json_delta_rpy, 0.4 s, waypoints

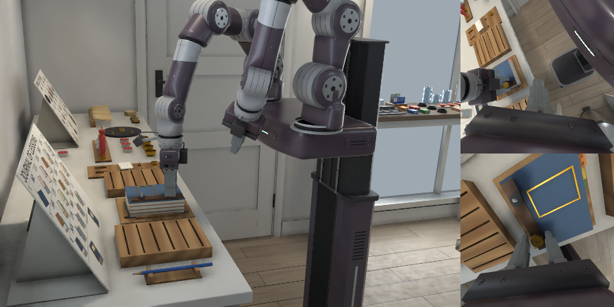R 401 24 941, 0 0 -100, -28 -96 0, 33. L 242 98 1072, 3 -53 -85, -77 54 -36, 0. Base. Camera 645 1284 1426, -30 -91 -28, -95 30 3

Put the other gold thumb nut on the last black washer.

{"right": {"position": {"x": -0.3, "y": 0.2, "z": 0.2}, "rotation": {"roll": -0.2, "pitch": -0.2, "yaw": 30.5}}, "left": {"position": {"x": -0.1, "y": 0.4, "z": 0.0}, "rotation": {"roll": 0.0, "pitch": -0.1, "yaw": 0.0}}, "base": {"forward": 0.1, "left": 0.0, "turn_left": 0.0}}
